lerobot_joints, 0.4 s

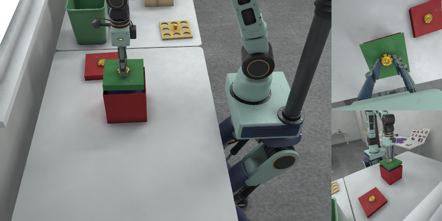R joints 9 15 2 101 -2 62 -7, 487 -64 1016, 2 -2 -100, 1 -100 2, 41. Torso joints 305. Base. Camera 385 997 1857, -3 -70 -71, -100 5 0
{"j1.pos": 8.6, "j2.pos": 14.8, "j3.pos": 1.7, "j4.pos": 101.3, "j5.pos": -1.8, "j6.pos": 62.5, "j7.pos": -6.7, "grip.pos": 30, "t1.pos": 305.3, "forward.pos": 0.0, "left.pos": 0.0, "turn_left.pos": 0.0}

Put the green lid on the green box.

{"j1.pos": 8.5, "j2.pos": 15.2, "j3.pos": 1.6, "j4.pos": 101.9, "j5.pos": -2.1, "j6.pos": 61.4, "j7.pos": -6.5, "grip.pos": 28, "t1.pos": 305.3, "forward.pos": 0.0, "left.pos": 0.0, "turn_left.pos": 0.0}
